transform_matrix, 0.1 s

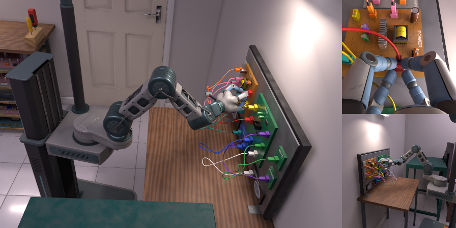R 722 250 326, 60 80 0, 56 -42 71, 18, tips 0 -17 155, 16 0 155, 0 20 158, -20 0 158. Base. Camera 528 -918 1068, -9 78 -62, 98 18 9
matrix: -0.566 0.561 0.604 0.722 0.431 -0.423 0.797 0.250 0.703 0.711 -0.003 0.326; gripper: 0.018; thumb: 0.000 -0.017 0.155; index: 0.016 0.000 0.155; middle: 0.000 0.020 0.158; ring: -0.020 0.000 0.158
base: 0.000 0.000 0.000

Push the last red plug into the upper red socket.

matrix: -0.565 0.560 0.606 0.729 0.432 -0.425 0.796 0.250 0.703 0.711 -0.002 0.326; gripper: 0.003; thumb: 0.000 0.005 0.143; index: -0.020 0.000 0.127
